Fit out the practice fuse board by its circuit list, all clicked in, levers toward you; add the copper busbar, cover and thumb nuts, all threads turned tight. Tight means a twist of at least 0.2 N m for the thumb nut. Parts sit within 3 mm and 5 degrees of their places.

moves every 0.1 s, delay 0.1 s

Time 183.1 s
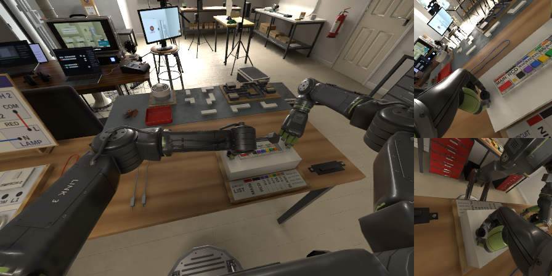C547 R588615350500600500443500418009t514530624i516565625m506543573r490540565l479539559e604552301 L524615336500600500506500400010t516471625i515436625m507456573r490460565l479460558e448564300

R499497499500549500500t503523491m500500497r500500497l501501497 L499498499500534500500t501474490i504525490m500500497r500500497l501500498
R499497499500549500500m500500497e531496464 L499498499500534500500m500500497l501500498
R499497499500549500500m500500497r500500497l500500498 L499498499500535499500m500500497r500500497l500500498
R499497499500549500500 L499498499500535499500m500500497r500500497l500500498
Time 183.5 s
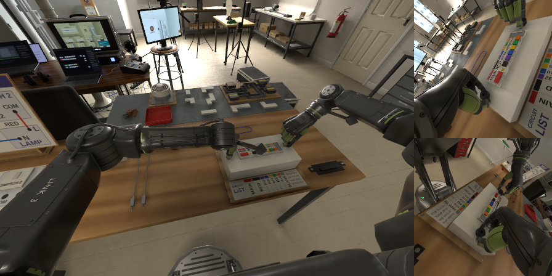C547 R588615350500600499403500476008t514531624i516565625m506544569r490540561l479540555e617552288 L524615336499600500457500410009t516470624i515436625m507456569r490460561l479460555e437562300

R499497499500549500500t504524492m500500497r500501497l500500498 L499498499500535500500
R499497499501549500500 L499498499500535500500m500500497r500499498l500499498
R499497499501545500500t504524491m500500497r500501498l500501498 L499498499500532500500
R498497499500541500500 L499498499500528500500m500500497r500499498l500499498
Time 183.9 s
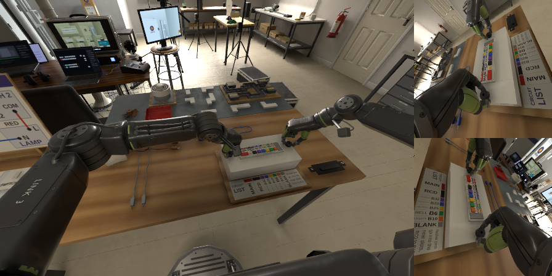C547 R588615350500600500412501547009t515530624i516564625m506544566r490541558l479540553e627551271 L524615336500600500418500443009t516470624i515436625m507456566r490460558l479460553e430562299

R498498499500538500500m500501498r499501498 L499498499500527500500
R498498499500536500500 L499498499500526500500
R498498499500534500500t504525491m500501499r500501499l500501499 L499498498500524500500m500499499r499498499l500499499e513505501
R498498499499535500500 L499498498500524500500
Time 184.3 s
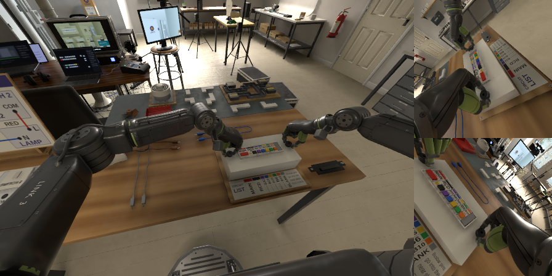C547 R588615350500600500450500587009t514530624i516564625m506544563r490542556l478541552e630551262 L524615336500600500402500480009t516470624i515436625m507456563r491459556l478459551e432564299

R498498499499536500500 L499498499500526500500
R498498500500537499500 L499498498501526500500e523501503
R499499500500541499500 L499498498501529500500e528493504
R499499500499546499500e490497529 L499498499500532500500
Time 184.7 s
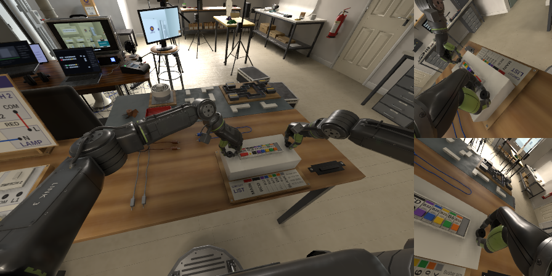C547 R587615350500600500500500600009t513530624i516564625m506545563r490542556l478542551e629551263 L524615336500600500401500516010t516470624i515436625m507455562r490457556l478458550e439566299

R499498500499544499500t507525491i503477491r499501500 L500498499500531500500
R499498500500538499500 L500498499500527500500
R499498499500525499500e489497522 L499498498501517500500e525498498
L499498498501507501500
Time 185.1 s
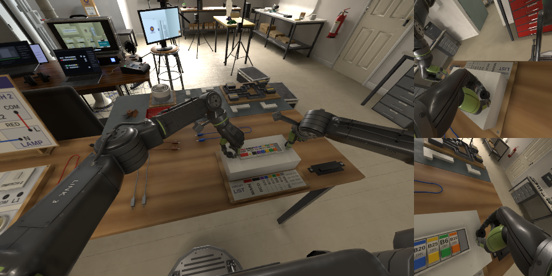C547 R588616350499600501557500582010t514530624i515563625m506545563r490543556l478542551e625551274 L524616336501600499417501556010t516470624i515436625m507455562r490457556l478458550e454564300

hold
hold
R499498499500500500500
hold
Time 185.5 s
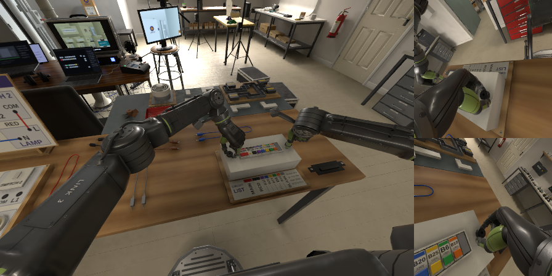C547 R587615350499600501565500576009t514530624i515564625m506545563r490543556l478542551e624550276 L524615336500600500421500562010t516470624i515436625m507455562r490457556l478458550e456563299

hold
hold
Rt505524491i504478492 Lt500475491
R499498500499499499500t503512497i502489497 Lt500488497i502512497
R498498500499497499500t500499500i500501500 L499498499500497500500t500501500i500499500
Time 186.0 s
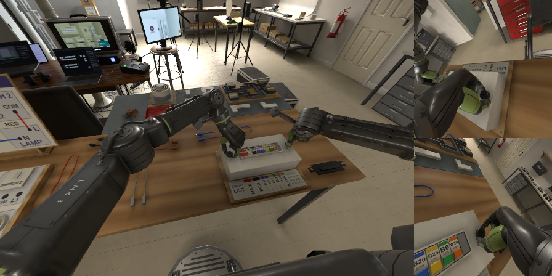C547 R588615350499600501565500576010t514530624i515564625m506545563r490543556l478542551e624550276 L524615336500600500421500561010t516470624i515436625m507455562r490457556l478458550e456563300

R499498500499490499500t500498500i500502500 L499498499500489500500t500502500i500498500
R499499500499480500500t500496500i500504500 L499498499501479500500t500504500i500496500
R499499499499468500500t501494500i500506500m500499503r500499502l500499502 L499499499501467499500t500506500i500494500m500501503r500501502l500501502e460500502
R500499498500458500500i500504500m500499507r500497504l500499503 L498499498501458499500i500494500m500502507r500501504l500501503
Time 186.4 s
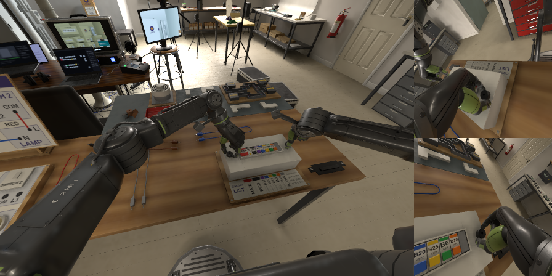C547 R587615351500600500552500585014t514526624i515566625m506545563r490543556l478542551e625550273 L524615336500600500412499548014t515473625i515434626m507455562r490457556l478458550e450564300

R500498498501457500500t501497500m500498507r501497505l501498506 L498499498500457499500t500503500i500497500m500502508r500503505l501502506
R501498498501461500500m500500506r500499506l500499504 L500498498500461499500m499501507r500501506l501501503e475484499
R501499499500464501500t500501500m500500502r500500504l500500503 L500499499500464499500t500499500i500501500m499499505
R501500500500466501500m500500502r500501503l500500502 L500499499500465499500r500500504l500500502
